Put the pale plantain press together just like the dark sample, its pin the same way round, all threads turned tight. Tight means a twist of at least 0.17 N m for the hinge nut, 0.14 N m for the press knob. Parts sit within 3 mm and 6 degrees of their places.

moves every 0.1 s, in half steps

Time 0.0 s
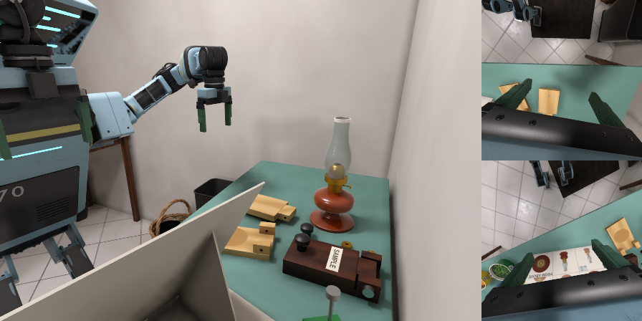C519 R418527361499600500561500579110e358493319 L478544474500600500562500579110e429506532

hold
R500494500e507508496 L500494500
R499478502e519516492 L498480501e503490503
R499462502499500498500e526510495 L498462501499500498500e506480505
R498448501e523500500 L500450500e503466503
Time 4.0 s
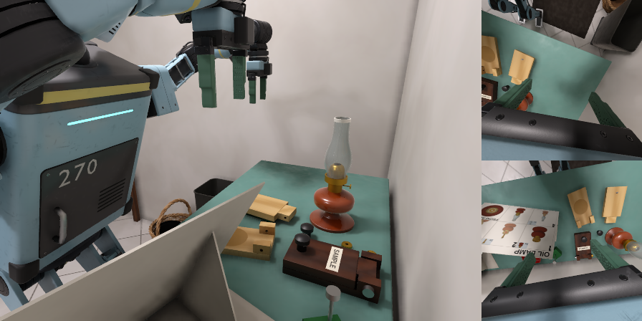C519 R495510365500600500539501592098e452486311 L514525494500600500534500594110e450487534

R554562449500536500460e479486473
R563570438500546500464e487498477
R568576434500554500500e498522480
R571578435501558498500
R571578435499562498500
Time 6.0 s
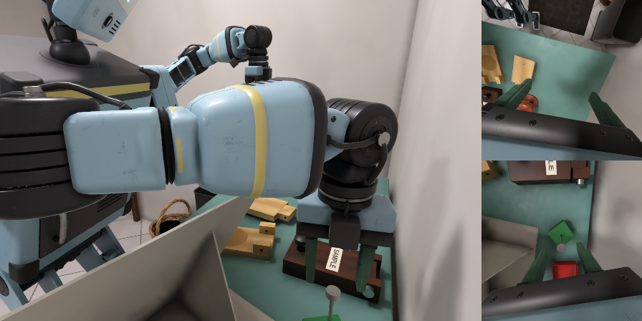C519 R532568327500600499597499475055e458512308 L513530491501600500548500588110e451490535

R498528499 L480570481500556500500e498540515
R500526500 L473576485500562500500e492540515
R500520500 L469574488500562500500e486540517
L471574488500562500500e484522511
R500502500500500500460 L471572488500562500500
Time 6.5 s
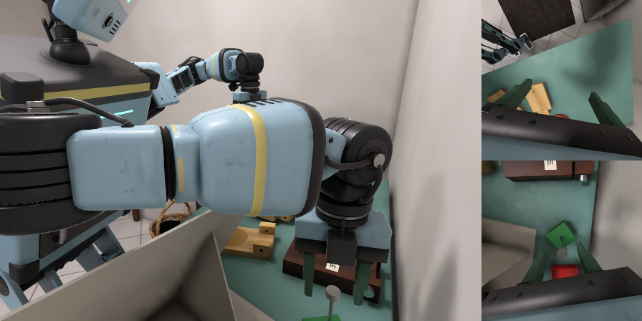C519 R532573327500600499597499475054e458515307 L506550487501600500588499547110e449500539

R500500500500500500460 L473568485501562502500
R500500500500500500460 L474564483501564502500
R501500502500500500467 L477562480498564501500
L482560476498562501500
L486556473500562500500
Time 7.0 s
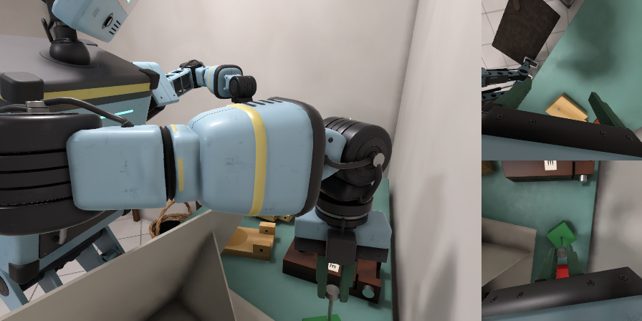C519 R532573327500600499597499474018e458515307 L500568481500600500599500489110e449502539

R500498500 L489554470500562500500
R500486500 L492550465500562500500
R500472500e499478502 L497546461499562498500
R500460500 L502542458499564498500
R500450500 L506538457500564500500
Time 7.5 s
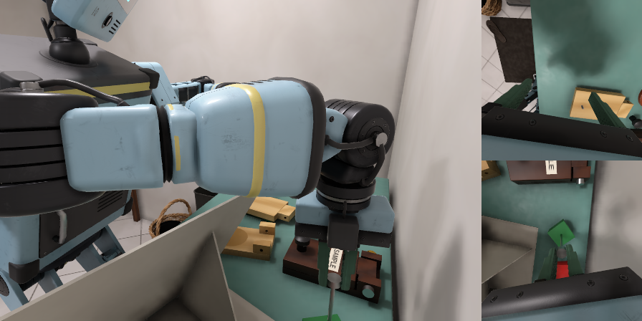C519 R532567327501600499597499474018e457511307 L499580471500600500576500435110e458518538

R500444500 L511534453500562500500
R496432501 L518528449500562500500
R480412502 L523522445500564500500e550588452
R463394501 L529518442499564498500e551574445
R452384501 L532512438499562498500e551562439
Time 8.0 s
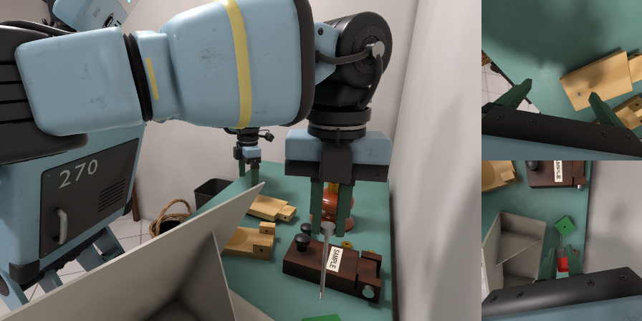C519 R526544328501600499597499475018e454501305 L505587456500600500527500404110e471542527

R451384502 L536510437500562500500e552548437
R453386503 L542504438500562500500e555524438
R455388503 L546500436499562498500e556502442
R456384505 L549496440499562498500e553490445
R454388505e468432512 L547494447499562498500
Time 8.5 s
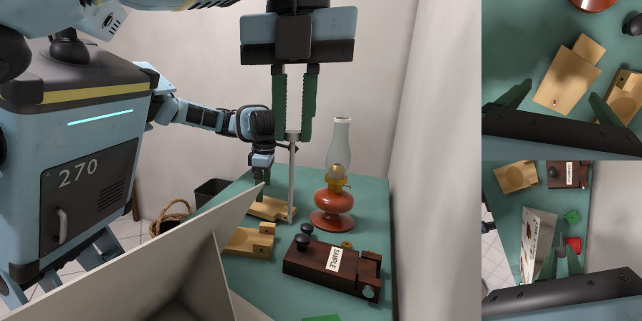C519 R514512329501600499597499475018e447485302 L517587439500600500469500405110e486548510

R461404503e469436515 L536496460499552498500
R470428503 L522502477500540500500e519492478
R484460503 L512502490500522500500
hold
hold
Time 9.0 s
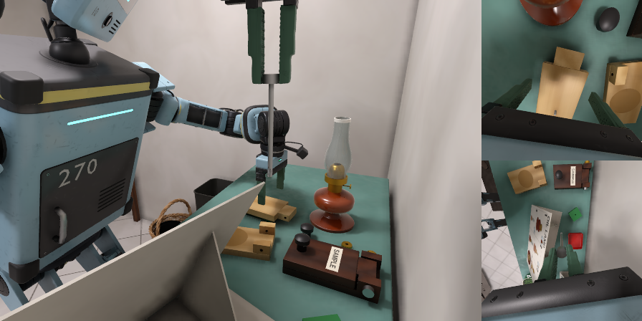C519 R509499329500600500597499475018e442475305 L521587434500600500446500416110e490547504

L500500500
L500502500
L498510499
L496520499
L496532499
L496538501
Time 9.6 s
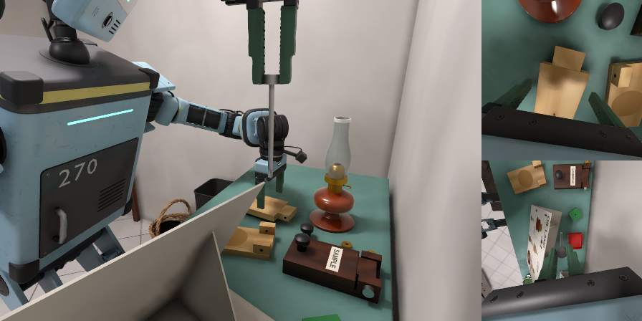C519 R509499329500600499597499475018e442475305 L520592434500600500447500415110e490548504

L496538501
L500534500499498498500
L500530500
L500524500
L500512500
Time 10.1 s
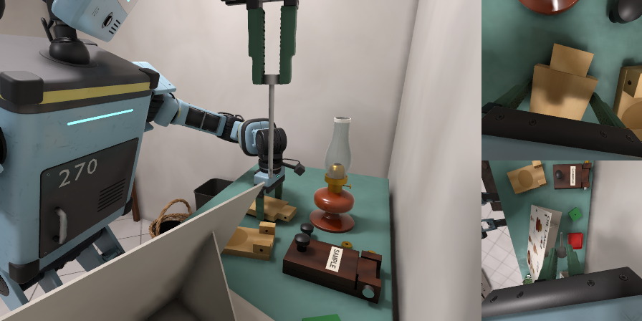C519 R509499329500600499597499475018e442475305 L520600434501600500447501415110e488551505

hold
hold
L500500500500500500460
L500500500500500500460
L500500500500500500460
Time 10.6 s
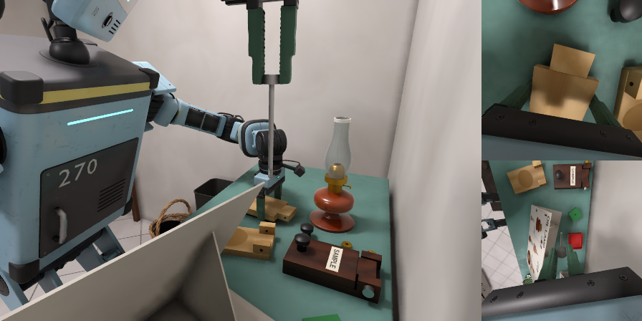C519 R509499329501600499597499475018e442475305 L520601434501600500447501415099e488552505

L499500498500500500490
L499494498500500500490
L500484500500500500490
L500472500
L500462500
L488468481500496500500
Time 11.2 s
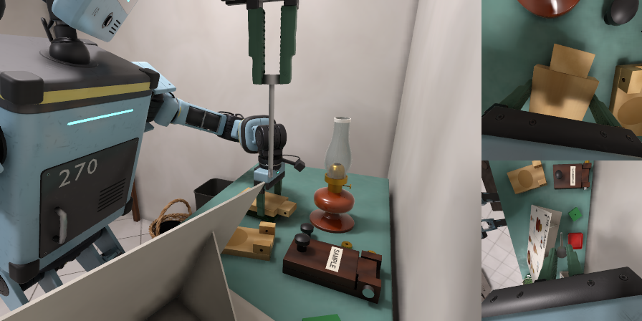C519 R509499329500600499597499475018e442475305 L520596434501600500447500415099e489550505

L467490445500488500500
L449506417501482502500
R499500498 L443508406501478502500e529520427
L441498405500476500500e535494427
L441484407498476501500e538480422
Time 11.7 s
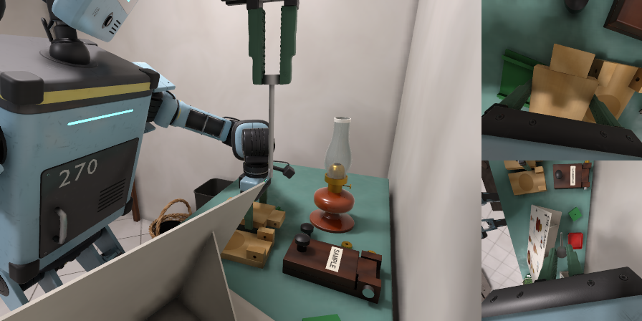C519 R509499329500600499597499475018e442475305 L507595413501600500463500407099e495553489

L447478418499478502500e535474427
L455480432501482502500e526478434
L471486457500488500500e518482455
L488494481e507490481
L497498497
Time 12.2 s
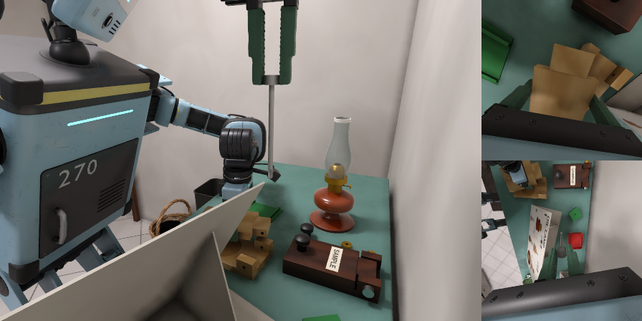C519 R509500329500600500597500475018e442475305 L497591398501600500476500403099e501548475

hold
hold
hold
L493508504499500498500
L487518506497500497500
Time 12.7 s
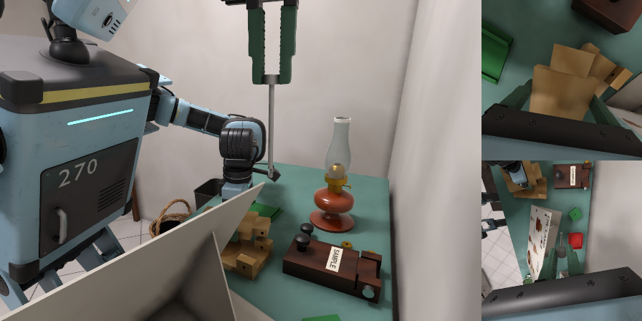C519 R509499329500600499597499475018e442475305 L497591398501600499476500403099e501549475

L489514505
L497504503500500500500
L500500500
hold
hold
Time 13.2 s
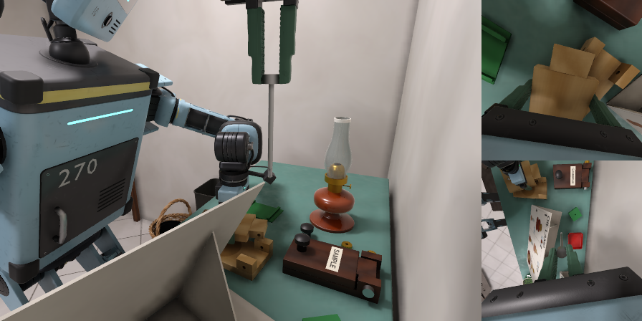C519 R508499329501600499597499475018e442475305 L496593399503600498476499403099e500550476

L495506504504500499500
L489510505505502496500
L489510505
hold
hold
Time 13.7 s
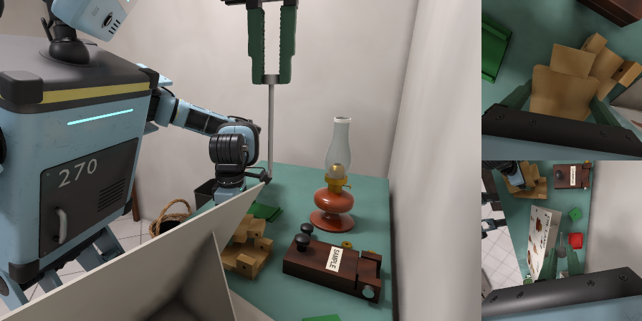C519 R508499329500600499597499475018e442475305 L494594399506600499475501403099e500550476

L492508507505500511500
L488510510507502517500
L490508507
hold
hold
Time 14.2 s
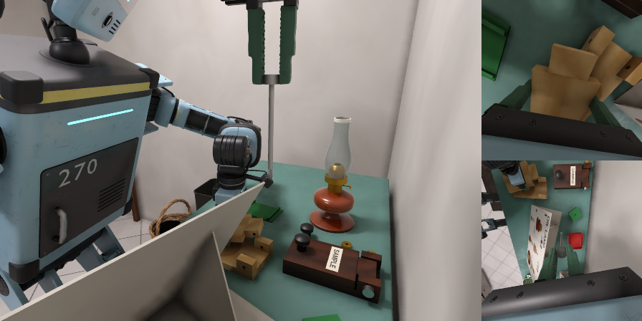C519 R508499329500600499597499475018e442475305 L493595400499600502474502403099e500551476

hold
L495516506506500498500
L493528510507500496500
L491530511507500496500
hold
hold
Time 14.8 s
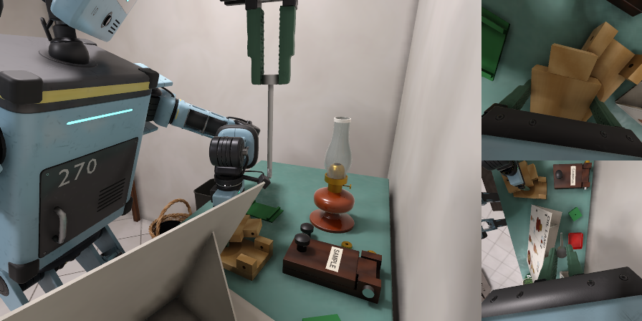C519 R508499329500600499597499475018e442475305 L492596401502600501474501403100e500551477

hold
L496508507e508486491
L497496505511502501500e515470487
L501484489509510503500
L502476470505518509500
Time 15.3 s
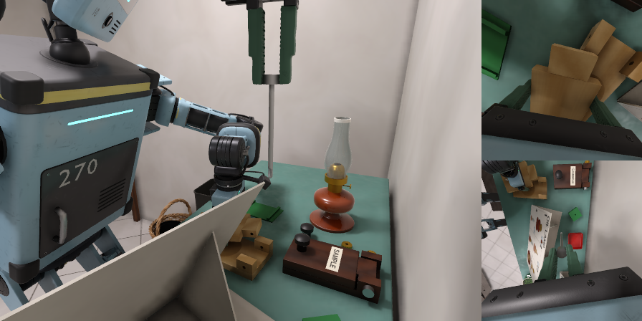C519 R509499329500600499597499475018e442475305 L492595399500600506469506405100e502547474

L503484453504526513500
L505500446505532515500
L505508453505530515500
L504508465503524512500
L501506481
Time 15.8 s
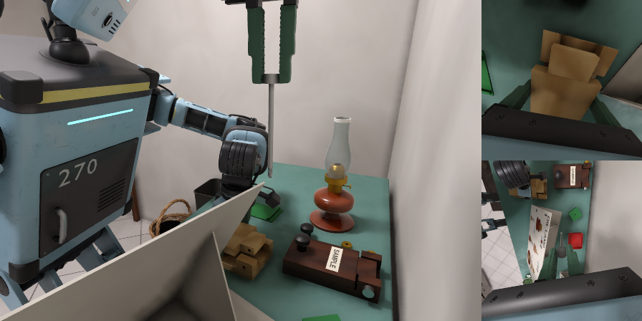C519 R508499329501600499597499475018e442475305 L493594388491599512447505416100e503546460

L498506492499504504500
L499506498
hold
L499504498
L499496496501500510500e505490496
L498488494503500516500
